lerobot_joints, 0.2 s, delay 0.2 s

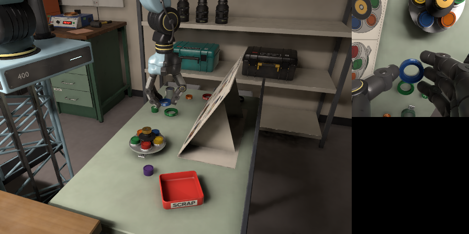R joints -9 33 26 128 -34 26 -144, 488 255 136, 0 0 -100, -90 -44 1, 40, tips 0 -31 176, 30 24 177, 0 33 179, -30 24 177. Torso joints 628. Camera 960 -489 553, -44 76 -49, 87 50 -1
{"j1.pos": -8.5, "j2.pos": 33.3, "j3.pos": 26.0, "j4.pos": 128.0, "j5.pos": -33.9, "j6.pos": 25.7, "j7.pos": -144.4, "grip.pos": 26, "thumb_x.pos": 0.0, "thumb_y.pos": -30.7, "thumb_z.pos": 176.0, "index_x.pos": 30.3, "index_y.pos": 24.1, "index_z.pos": 177.1, "middle_x.pos": 0.0, "middle_y.pos": 32.9, "middle_z.pos": 178.9, "ring_x.pos": -30.3, "ring_y.pos": 24.2, "ring_z.pos": 177.0, "t1.pos": 628.3}

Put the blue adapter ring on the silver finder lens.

{"j1.pos": -18.4, "j2.pos": 35.7, "j3.pos": 30.8, "j4.pos": 125.0, "j5.pos": -38.0, "j6.pos": 29.1, "j7.pos": -148.3, "grip.pos": 17, "thumb_x.pos": 0.0, "thumb_y.pos": -24.0, "thumb_z.pos": 174.5, "index_x.pos": 30.3, "index_y.pos": 24.2, "index_z.pos": 177.0, "middle_x.pos": 0.0, "middle_y.pos": 21.6, "middle_z.pos": 176.7, "ring_x.pos": -30.3, "ring_y.pos": 24.1, "ring_z.pos": 177.0, "t1.pos": 628.0}
